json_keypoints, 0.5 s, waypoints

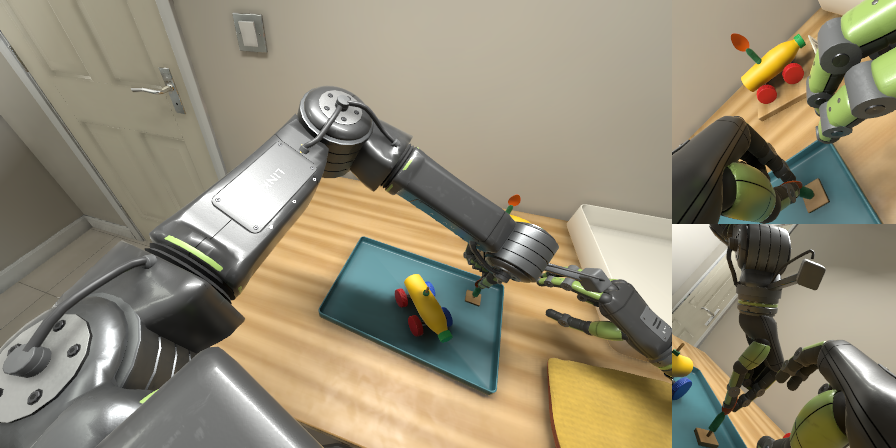R 530 -88 911, 21 80 -57, 14 55 82, 56, tips 15 11 124, 24 82 125, 7 82 125, -10 40 66, -22 39 60. L 533 14 868, 0 1 -100, -98 -21 0, 0, tips 15 -41 124, 17 -53 125, 6 -44 71, -10 -40 63, -21 -39 57. Base. Camera 89 49 1349, 57 44 -69, 61 -79 0
{"right": {"points": [504.5, -183.7, 979.0, 524.9, -108.8, 880.0, 535.6, -67.4, 942.3], "thumb": [15.1, 11.4, 124.2], "index": [24.0, 81.7, 125.4], "middle": [6.7, 82.1, 125.3], "ring": [-9.8, 40.0, 65.8], "little": [-21.6, 38.7, 59.7]}, "left": {"points": [534.0, 12.4, 987.7, 523.6, 11.9, 867.8, 543.2, 16.1, 867.7], "thumb": [15.4, -40.9, 123.7], "index": [16.7, -52.6, 125.2], "middle": [6.1, -43.5, 71.0], "ring": [-9.5, -40.0, 62.9], "little": [-20.8, -39.1, 56.9]}, "base": [0.0, 0.0, 0.000]}

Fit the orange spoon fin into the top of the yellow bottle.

{"right": {"points": [504.4, -183.6, 979.1, 524.8, -108.9, 879.9, 535.5, -67.2, 942.6], "thumb": [15.2, 11.5, 124.2], "middle": [6.7, 82.2, 125.3], "ring": [-9.8, 40.0, 65.5], "little": [-21.4, 38.6, 59.7]}, "left": {"points": [511.4, 33.6, 1033.8, 497.4, 35.8, 914.3, 517.4, 35.6, 913.6], "thumb": [16.3, -51.4, 120.2], "index": [18.2, -42.7, 120.8], "middle": [6.1, -43.6, 65.0], "ring": [-9.5, -40.9, 57.1], "little": [-21.0, -40.4, 52.8]}, "base": [0.0, 0.1, 0.000]}
